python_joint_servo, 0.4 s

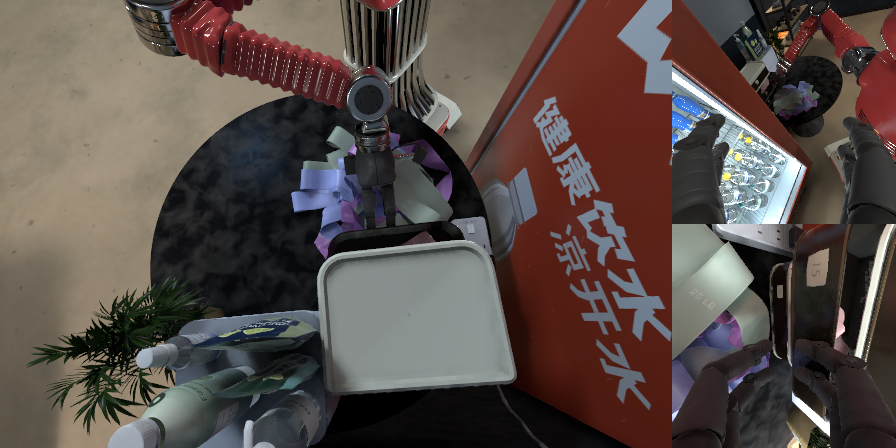R joints 36 108 -39 127 -125 65 -93, 433 -581 909, 45 -45 -77, 55 -54 64, 24, tips 19 -20 147, 18 20 147, -18 20 147, -18 -20 147. L joints 117 37 -47 91 -48 88 -128, 402 66 1338, -4 -82 -57, -89 29 -36, 126, tips 18 74 147, 18 -74 147, -18 -74 147, -18 74 147. Torso joints 328. Camera 548 -728 1557, -26 12 -96, 76 64 -12
right.servo_j([0.621, 1.886, -0.683, 2.225, -2.181, 1.137, -1.625])
right.gripper.move(0.024)
right.move_thumb(0.019, -0.020, 0.147)
right.move_index(0.018, 0.020, 0.147)
right.move_middle(-0.018, 0.020, 0.147)
right.move_ring(-0.018, -0.020, 0.147)
left.servo_j([2.038, 0.647, -0.828, 1.589, -0.834, 1.531, -2.239])
left.gripper.move(0.126)
left.move_thumb(0.018, 0.074, 0.147)
left.move_index(0.018, -0.074, 0.147)
left.move_middle(-0.018, -0.074, 0.147)
left.move_ring(-0.018, 0.074, 0.147)
torso.move(0.328)

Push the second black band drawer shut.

right.servo_j([0.594, 1.813, -0.670, 2.114, -2.300, 1.107, -1.645])
right.move_middle(-0.018, 0.021, 0.147)
